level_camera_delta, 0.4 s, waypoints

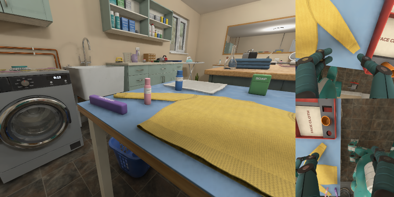R 355 -159 -212, 0 100 -1, -60 -1 -80, 126, tips 0 -75 146, 12 74 147, -12 74 147. L 387 -16 35, -1 100 0, 80 1 -60, 62, tips 0 40 146, 12 -39 147, -12 -39 147. Base. Head 38 18. Camera 141, 0 31 95, 100 0 0

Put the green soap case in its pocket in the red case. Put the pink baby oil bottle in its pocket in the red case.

R500500500 L500500500500500500501t500500500i500499500m500500500 B527569518 E500500
